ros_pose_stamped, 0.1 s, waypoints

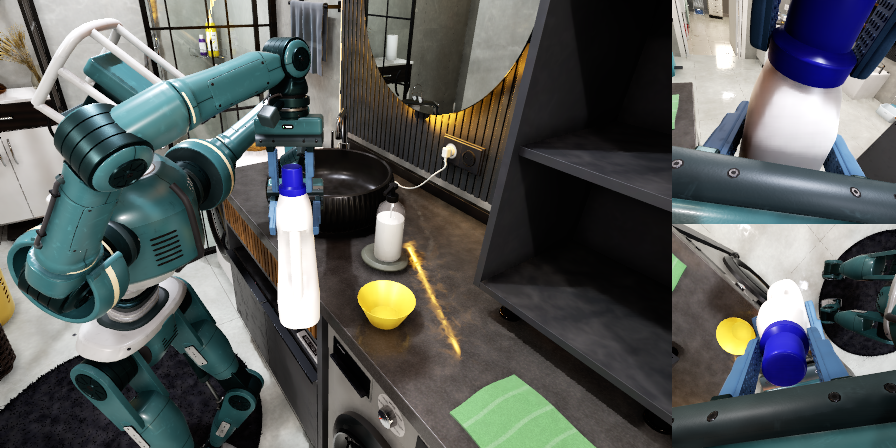R 387 -19 1311, 4 -11 -99, -98 -21 -2, 49. L 391 -29 1230, 27 -93 -23, -96 -28 0, 68. Camera 612 -641 1621, -20 84 -51, 97 24 1
right_pose: {position: {x: 0.3865, y: -0.0188, z: 1.3115}, orientation: {x: 0.776, y: -0.628, z: 0.052, w: 0.030}}
right_gripper: {position: 0.0489}
left_pose: {position: {x: 0.3906, y: -0.0292, z: 1.2302}, orientation: {x: 0.628, y: -0.470, z: 0.497, w: 0.373}}
left_gripper: {position: 0.0682}

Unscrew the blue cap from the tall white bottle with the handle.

right_pose: {position: {x: 0.3842, y: -0.0179, z: 1.3108}, orientation: {x: 0.906, y: -0.418, z: 0.041, w: 0.044}}
right_gripper: {position: 0.0385}
left_pose: {position: {x: 0.3874, y: -0.0317, z: 1.2339}, orientation: {x: 0.622, y: -0.475, z: 0.495, w: 0.377}}
left_gripper: {position: 0.0583}
